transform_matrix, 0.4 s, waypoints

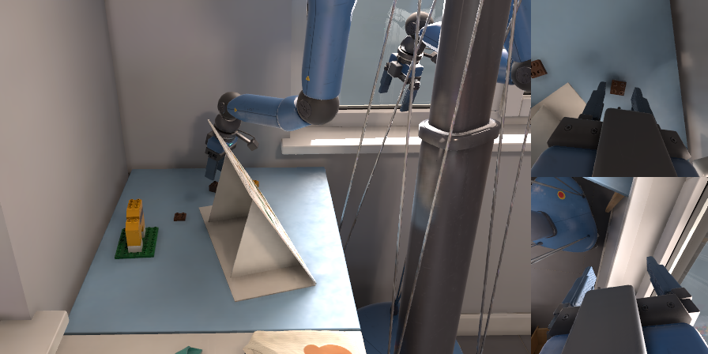R 261 -173 993, 24 6 -97, 97 -7 23, 94. L 462 319 805, 25 15 -96, 52 -85 0, 48. Base. Camera -887 974 1570, 75 -46 -47, -53 -85 -1
right matrix: 0.057 0.969 0.239 0.261 0.996 -0.072 0.055 -0.173 0.071 0.235 -0.969 0.993; gripper: 0.094
left matrix: 0.815 0.524 0.247 0.462 0.502 -0.852 0.150 0.319 0.289 0.002 -0.957 0.805; gripper: 0.048
base: 0.000 0.000 0.000

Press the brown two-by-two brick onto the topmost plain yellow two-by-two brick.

left matrix: 0.815 0.524 0.247 0.460 0.502 -0.852 0.150 0.319 0.288 0.002 -0.957 0.762; gripper: 0.020
